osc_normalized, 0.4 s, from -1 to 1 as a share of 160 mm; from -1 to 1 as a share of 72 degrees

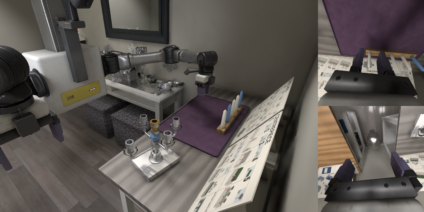R 500 -340 332, 0 0 -100, 0 100 0, 94. L 560 402 202, 0 -1 -100, 8 100 -1, 35. Base. Camera 905 -400 593, -55 68 -48, 79 62 -2

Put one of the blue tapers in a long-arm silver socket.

[0.000, 0.000, 0.000, 0.000, 0.000, 0.000, -1.00, -0.012, 0.402, -0.118, -0.001, -0.004, 0.063, 0.25, 0.000, 0.000, 0.000]
